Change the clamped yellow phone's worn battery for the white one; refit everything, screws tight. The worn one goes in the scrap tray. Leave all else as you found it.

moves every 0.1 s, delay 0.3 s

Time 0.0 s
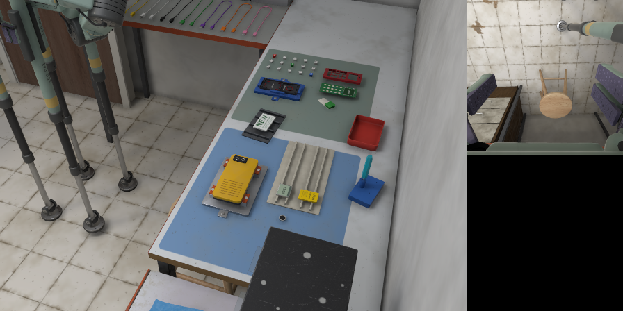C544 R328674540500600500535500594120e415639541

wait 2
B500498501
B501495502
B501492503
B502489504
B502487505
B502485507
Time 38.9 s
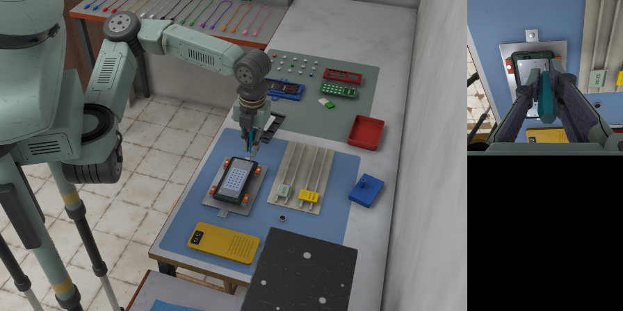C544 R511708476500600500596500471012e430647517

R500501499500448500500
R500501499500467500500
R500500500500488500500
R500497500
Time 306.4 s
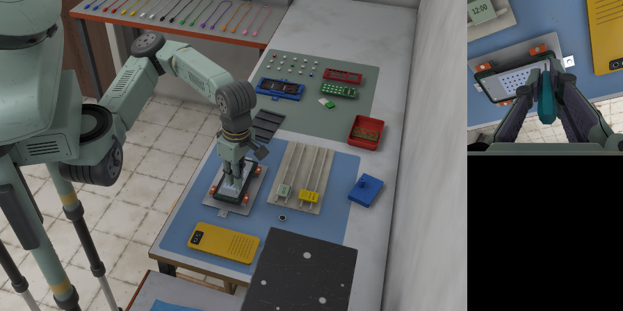C544 R501708447500600500433500426012e446661517

R500501500500555500500e499499500
R500501500500554500500e499499500
R500501500500555500500e500501500
R500501500500555500500e500500500
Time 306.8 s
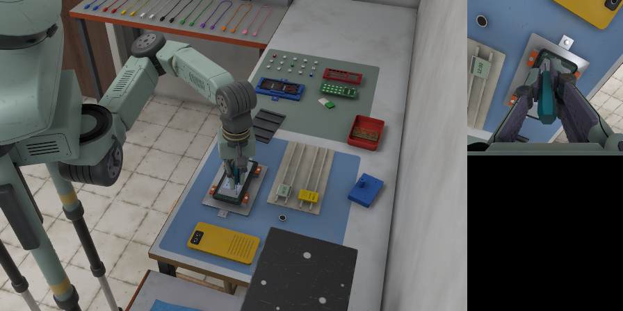C544 R501708446500600500400500497012e446661517

R500501500500554500500e501502500
R500501500500554500500e499497500
R500501500500556500500e501502500
R500501500500555500500e499500501
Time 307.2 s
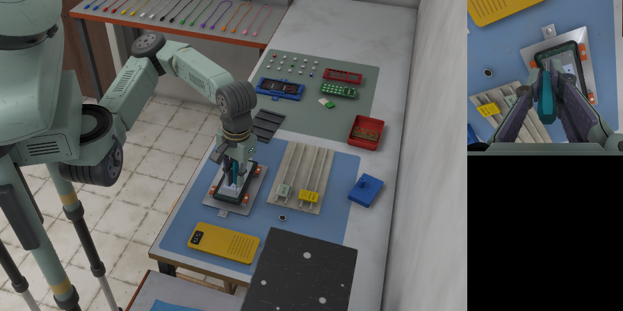C544 R501708446500600500435500576012e446662517

R500501500500555499500e499500500
R500501500500554499500
R500501500500556500500
R500501500500551500500
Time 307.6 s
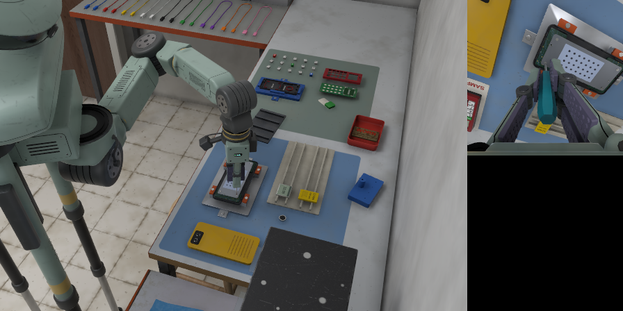C544 R500708446500600500509500600012e446661517

R500501500500532500500
R500500500
R500497500500503500500
R500494500500498500500
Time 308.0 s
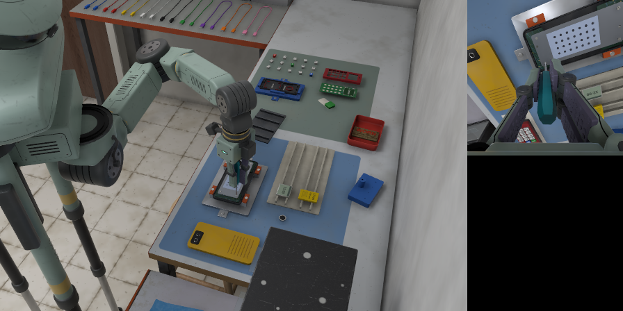C544 R500708446500600500567500574012e448667517

R500493500500482499500
R500496500500464499500
R500500500500456500500e492479499
R500501500499455500500
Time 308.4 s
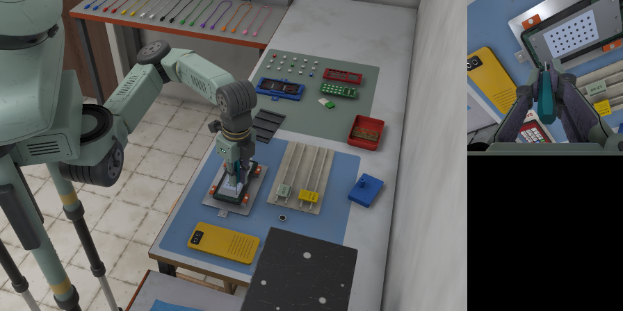C544 R500707446500600500563500577012e448666517

R500500499499455500500
R500501499499456500500
R501501500500454500500
R500501500500454500500
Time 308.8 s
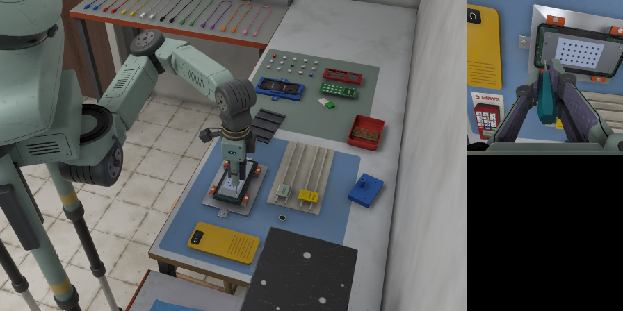C544 R500707446500600500511500599012e446660517

R500501500500454500500e496487497
R500501500500458500500
R501502501500472500500
R501503501
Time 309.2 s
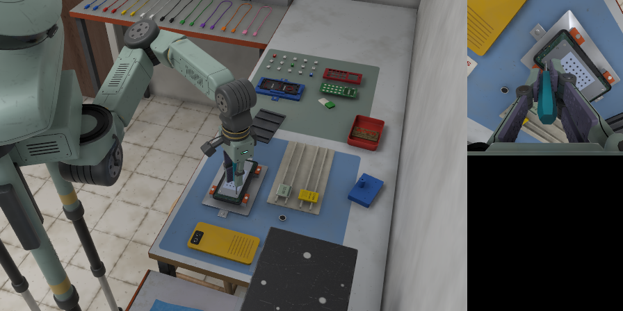C544 R501707446500600500448500586012e443652516

R500502499
R500501498
R499501500500500500500
R499501502
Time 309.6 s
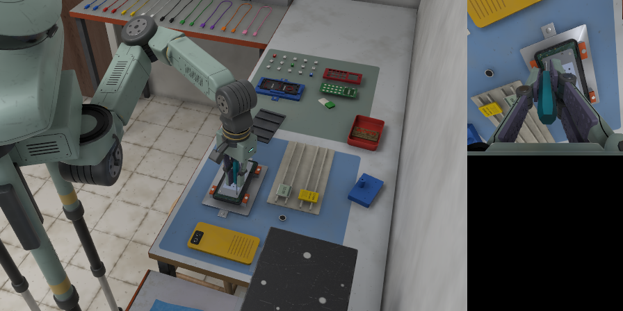C544 R501708446500600500423500564012e442649515

R499501501
R499501498
R499501499
R499501502
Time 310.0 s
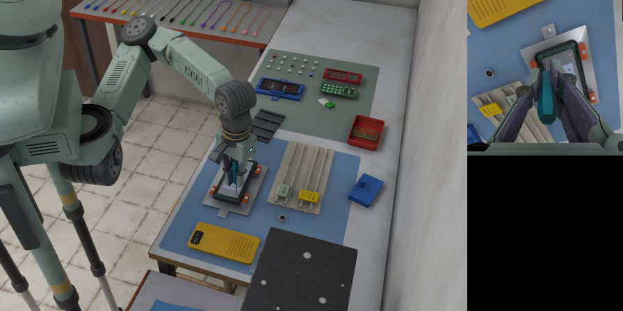C544 R501708446500600500423500564012e442649515

R500501502
R501502500
hold
hold
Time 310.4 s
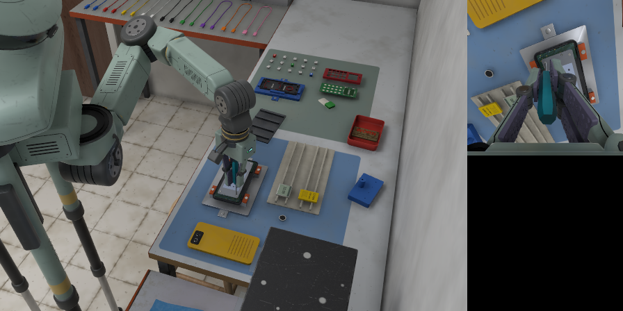C544 R500708446501600499423501564012e441650515

hold
R500501500500519500500
R500501500500538500500
R500501500500545500500
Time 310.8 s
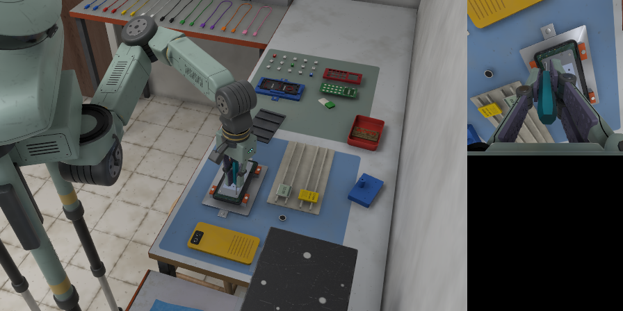C544 R501708446500600500423500564012e442649515

R500501500500547500500
R500501500500547500500
R500501500500545500500
R500501500500529500500
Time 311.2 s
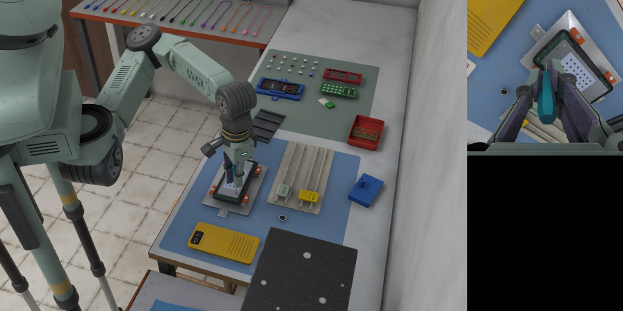C544 R500708446500600500471500596012e445657516

hold
R500501500500503500500
hold
hold
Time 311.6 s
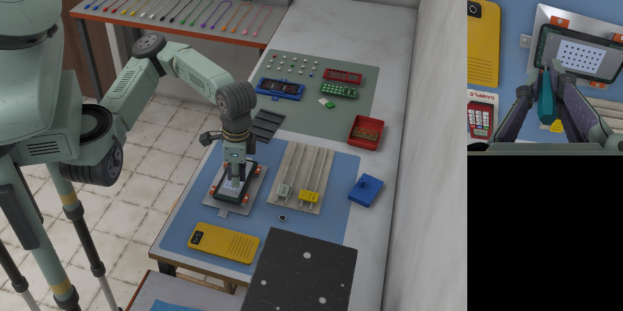C544 R500708446500600500512500599012e446662517

R500496500
R500491501500498500500
R501488503500487500500
R502490505500475499500
R503494507500464500500e489481499
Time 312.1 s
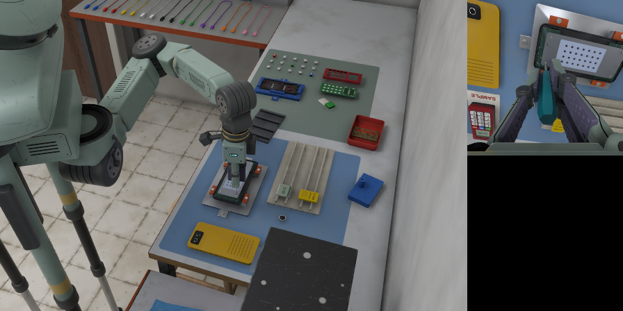C544 R500708446500600500513500599012e446663517

R503496509500455500500e486477498
R503498511500450500500
R503499511500449500500
R504500510500449500500
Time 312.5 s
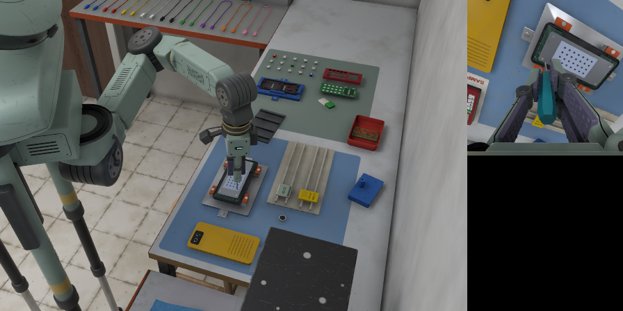C544 R501704448500600500481500598012e444657517

R504500510500449499500
R503500511500449499500e492495499
R503500511500448500500e493498501
R504501511500449500500e497503502
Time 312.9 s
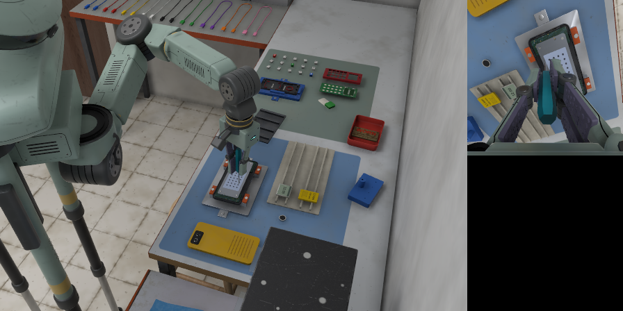C544 R503704453499600500419500559012e438648515

R504500510500449500500e495499501
R503500510500448500500e498506502
R503500511500448500500e495501501
R504501511500448500500e496501501
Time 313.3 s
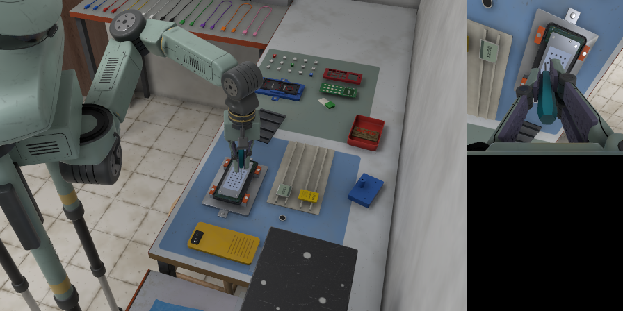C544 R504704458500600500402500479012e434646515

R504500510500449500500e497499500
R504500510500449500500e496498500
R504500511501449500500e498502501
R503500511501448500500e496498500
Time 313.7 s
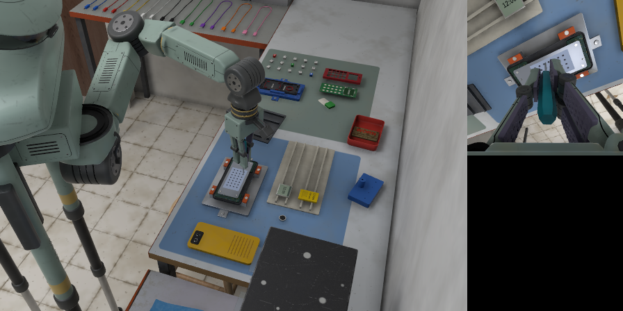C544 R506704462500600500436500423012e433647516

R503501510500448500500e496499500
R503500510500448500500e497499500
R504500511500447500500e497499500
R504500511500449500500e498502501
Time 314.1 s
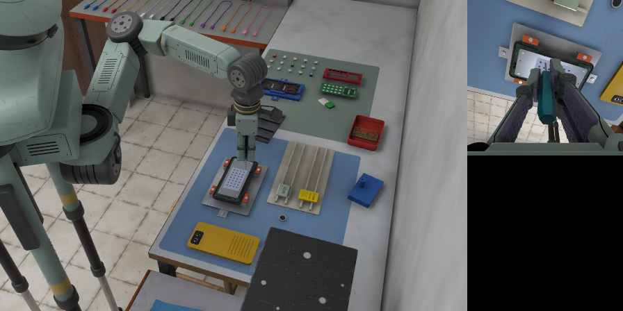C544 R507704466500600500506500400012e432647516

R503501510500448500500e497498500
R503501510500450500500e499503501
R503500510501453500500e499503501
R503500508500460500500
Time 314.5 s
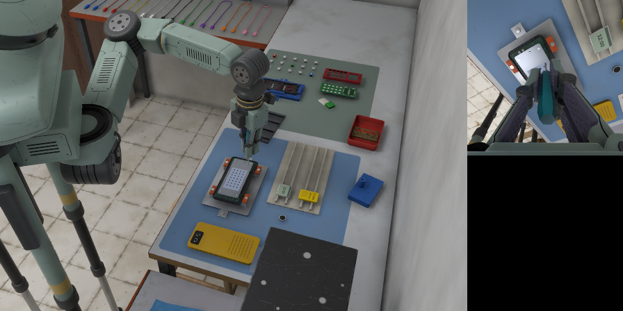C544 R509704471500600500573500432012e431647516

R502500506500469500500
R502500504500478500500e499496499
R501500502500488500500e501505502
R501500501500494500500
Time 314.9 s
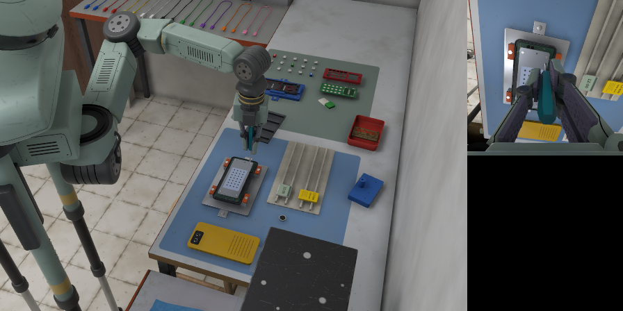C544 R510705475500600500600500492012e430647516

hold
hold
hold
R499503500
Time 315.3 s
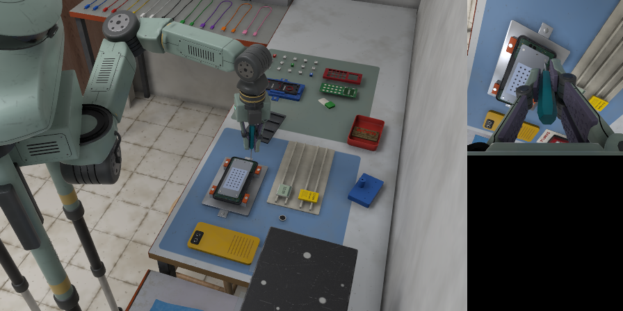C544 R511705476500600500599500515012e430647516

R499505500
R500506500
R500506500500499500500
R500506499
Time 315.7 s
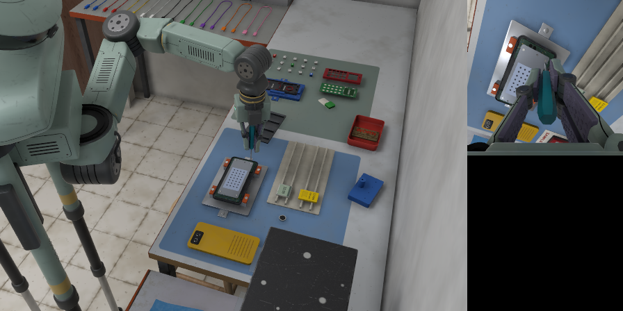C544 R510705476500600500599500515012e430646516

R500504499
R499502500
R498501501
R500501501
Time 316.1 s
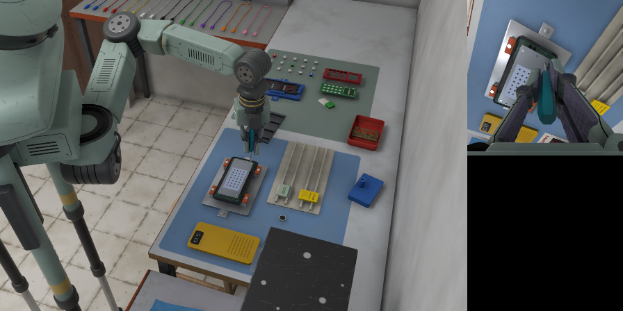C544 R510708476500600500599500516012e430647516

R503501500
R501501501
R499501502
R500501501
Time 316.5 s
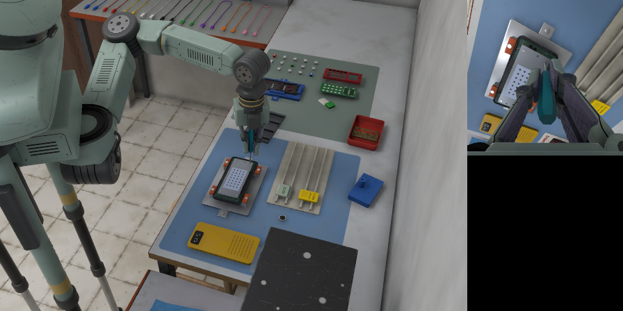C544 R510708476500600499599500516012e429648517

R503501499
R502502499
R500502500
R499501500
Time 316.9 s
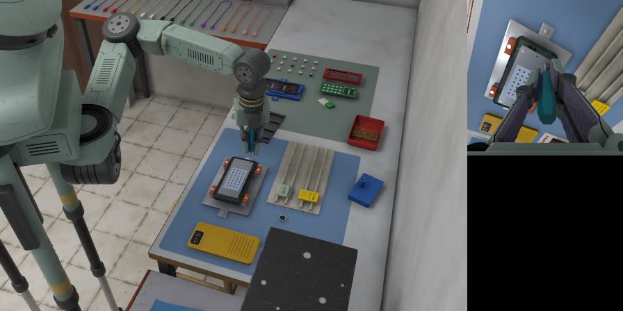C544 R511708476500600500599500516012e430648516

hold
hold
R500501500500523500500
R500501500500545500500
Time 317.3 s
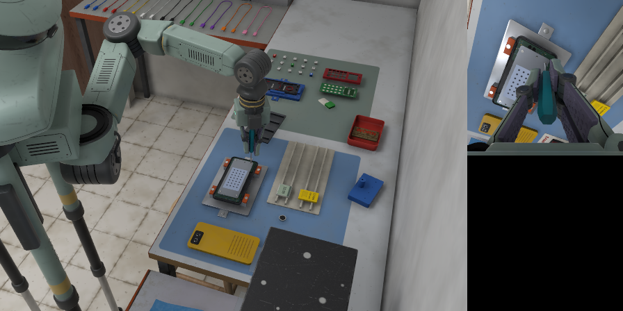C544 R511708476500600500599500516012e430648517

R500501500500556500500e505522506
R500501500500556500500
R500501500500557500500
R500501500499555500500
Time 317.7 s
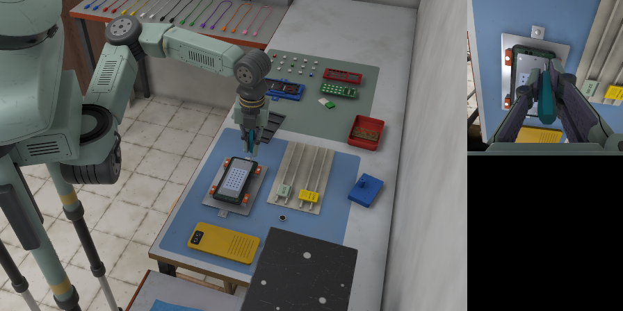C544 R511708476500600500597500476012e430650517

R500501500500555501500
R500501500500557501500
R500501500500555500500e501502500
R500501500499555500500
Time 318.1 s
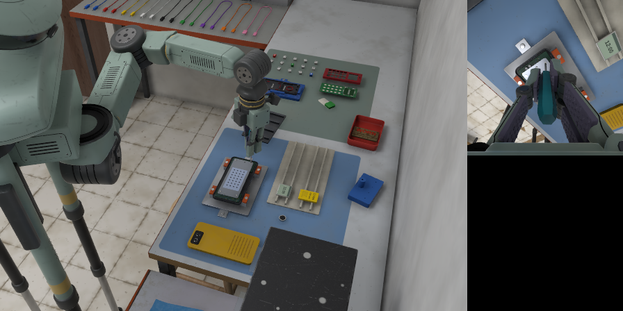C544 R511708476500600500548500412012e432658519

R500501500500555500500e502504500
R500501499500555501500e501496499
R500501499500556500500
R500501499500556500500e500503501
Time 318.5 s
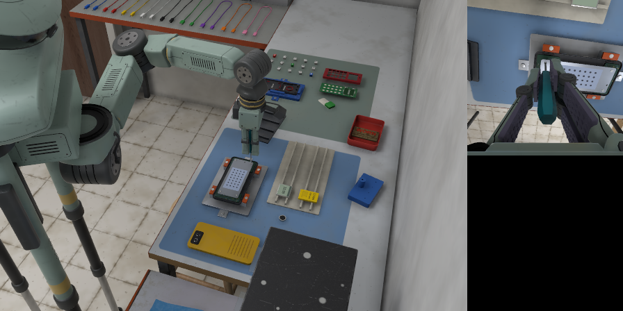C544 R511708476500600500460500408012e433662520

R500501500500556500500e500496499
R500501500500555501500
R500501500500555500500e500505501
R500501499500555500500e499498500
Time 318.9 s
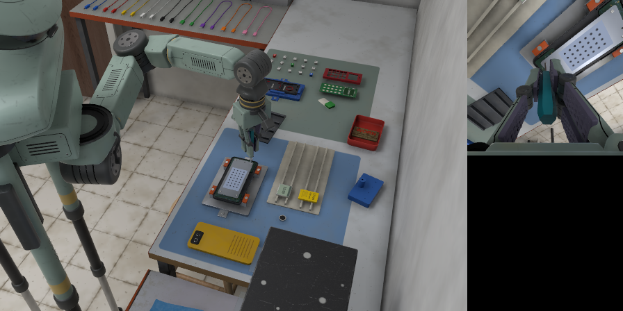C544 R511708476500600500410500456012e433662520

R499501500500557500500
R500501500500556500500e501502500
R500501500500555500500e499496499
R500501500500556500500
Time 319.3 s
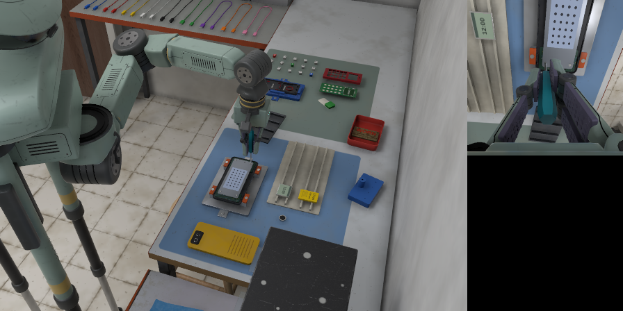C544 R511708476500600500406500535012e433661520

R499501500500555500500
R500501500500556500500
R500501500500555500500
R500501500500551500500
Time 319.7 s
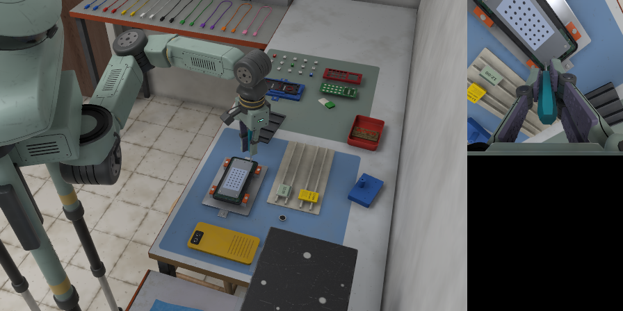C544 R511708476500600500461500592012e433661520

R500501500500533500500
hold
R500497500500502500500
R500494500500497500500e498488499
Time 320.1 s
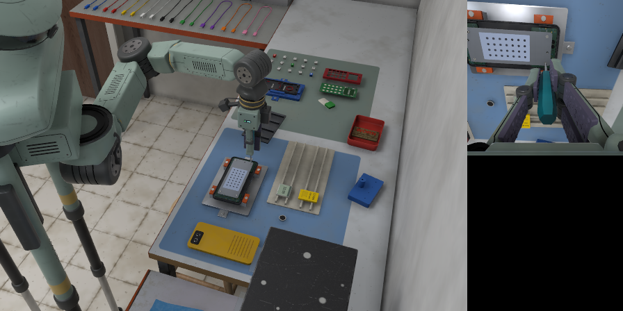C544 R510708476500600500537500593012e435668520

R500494500500478500500e492470497
R500497500500458500500e491468496
R500499500500448500500
R500500500499447500500
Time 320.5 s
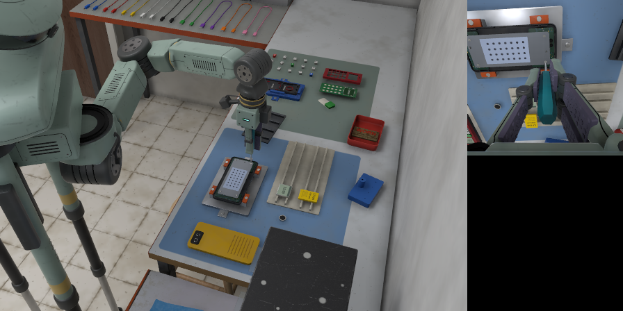C544 R511707476500600500534500594012e435667520

R500501500500447500500
R501500500500446500500
R501500500500446500500e496489498
R500500500500446500500
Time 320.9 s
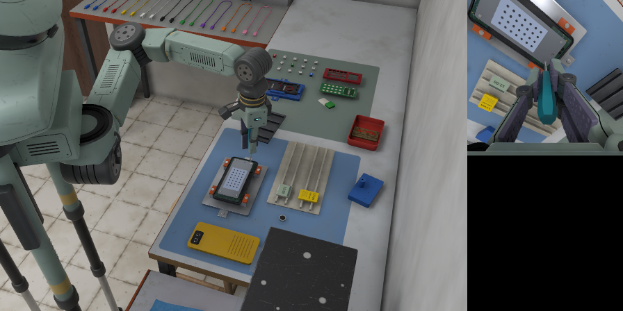C544 R510707476500600500461500592012e432656519

R500500500500447500500
R500500500500446500500e498491497
R500500500500446500500e499499500
R500501501500446500500e499499500
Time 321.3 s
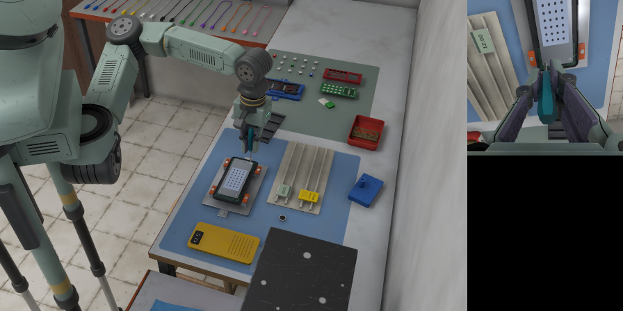C544 R511707476500600500407500537012e431650517

R500500501500445500500e499502501
R500500500500446500500
R500500500500446500500e500503501
R500500500500446500500e500501500
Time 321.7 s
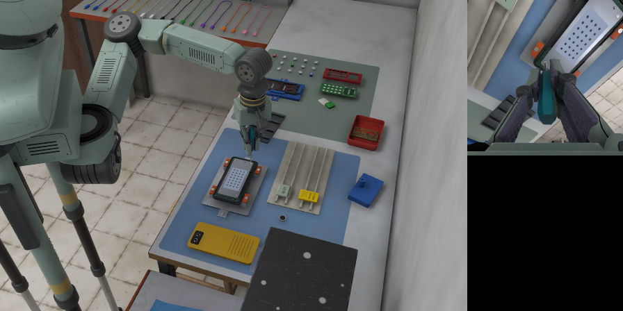C544 R511707476500600500412500452012e430648517

R500501500500447500500e501503501
R500501500500446500500e500500500
R500500500500445500500
R499500501500446500500e500499499
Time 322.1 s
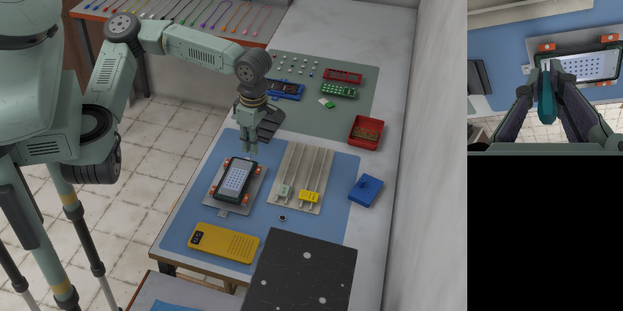C544 R511707476500600500472500404012e430648517

R500500500500445500500e500500500
R500501500500446500500e500499500
R500500500500447500500e501501500
R499500500500450500500e501507502
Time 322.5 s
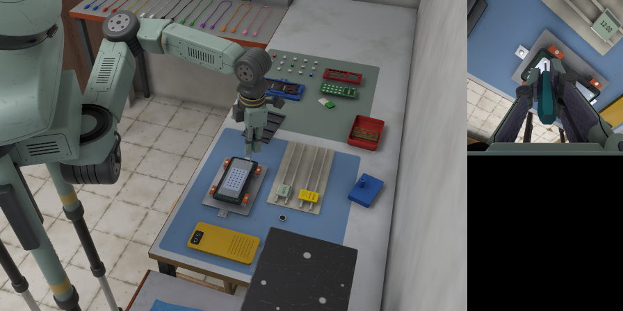C544 R511707476500600500541500409012e430647516

R499502499500468500500
R500503499
R500502501
R500501502500500500500
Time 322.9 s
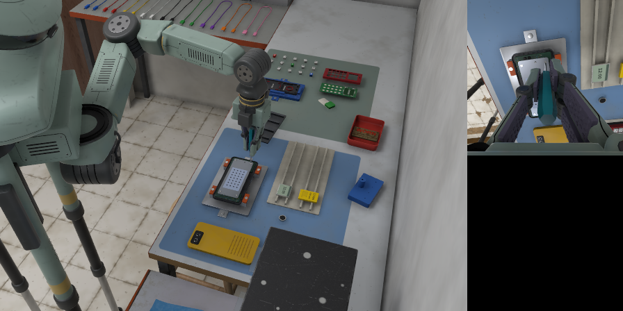C544 R510707476500600500592500462012e430648517

R500501500
R501501498
R501501500
R500501502
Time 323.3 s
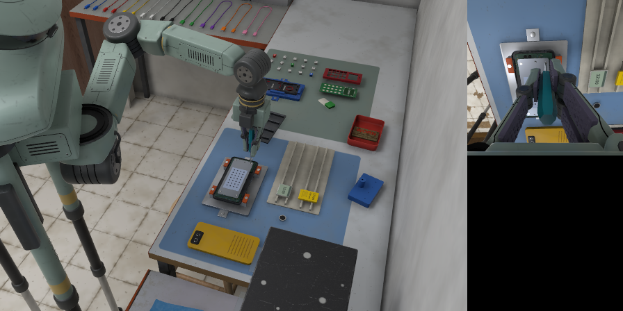C544 R510708476500600500593500463012e430648517

R501501501
R502501498500500500500
R501502498
R500502500
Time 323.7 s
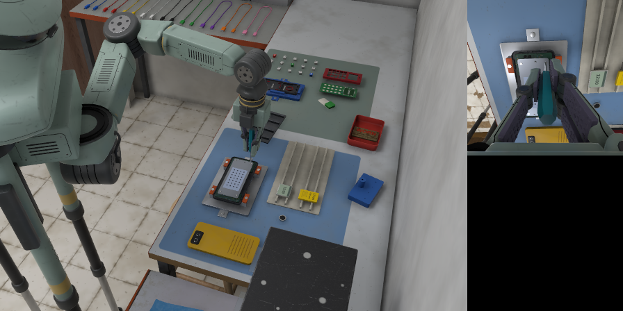C544 R510708476500600500593500463012e430648517

hold
hold
R500501500500522500500
R500501500500544500500
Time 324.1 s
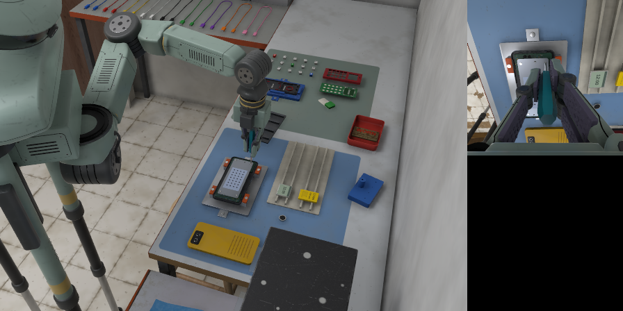C544 R511708476500600500593500463012e430648517

R500501500500554500500
R500501500499554500500
R500501500499555500500
R500501500500554500500
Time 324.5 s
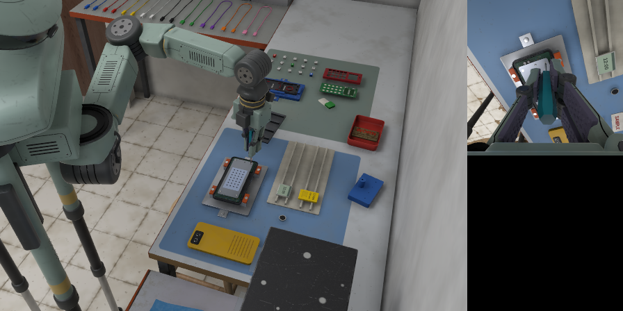C544 R511708476500600500564500423012e431652518

R500501500500555500500e504520504
R500501499500555500500
R500501499500555501500e503503500
R500501499500555500500e501498499
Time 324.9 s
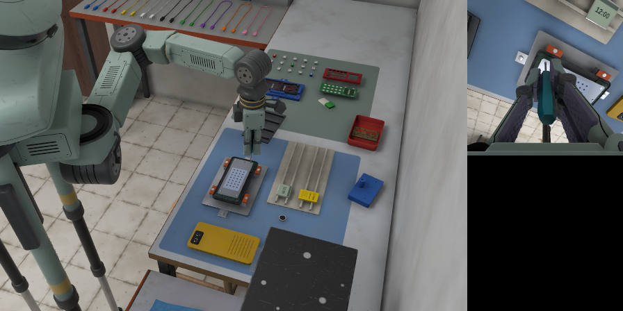C544 R511708476500600500501500400012e432658519

R500501500499555500500
R500501500499553501500e499498500
R500501500500554501500
R499501499500553500500e500505501
